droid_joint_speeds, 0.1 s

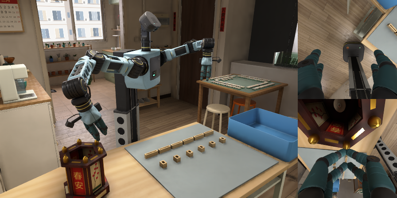R joints 55 120 -84 59 -45 90 -36, 131 -694 212, 18 30 -94, -88 48 -1, 0, tips 18 -8 132, 19 4 128, -19 6 131, -19 -6 131. L joints 108 41 -90 106 -73 98 -23, 429 135 290, 0 0 -100, 0 -100 0, 112, tips 19 66 131, 19 -66 131, -19 -66 131, -19 66 131. Torso joints 755. Base. Camera 606 -1351 620, -35 88 -32, 93 37 -1

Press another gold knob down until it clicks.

[-0.07, 0.12, 0.17, 0.08, -0.02, 0.10, 0.06, 1.00, 0.000, 0.000, 0.000, 0.000, 0.000, 0.000, 0.000, 0.000, 0.000, 0.000, 0.000, 0.000, 0.00, 0.02, 0.00, 0.01, 0.00, 0.00, -0.01, 0.00, 0.000, 0.000, 0.000, 0.000, 0.000, 0.000, 0.000, 0.000, 0.000, 0.000, 0.000, 0.000, 0.000, 0.000, 0.000, 0.00]
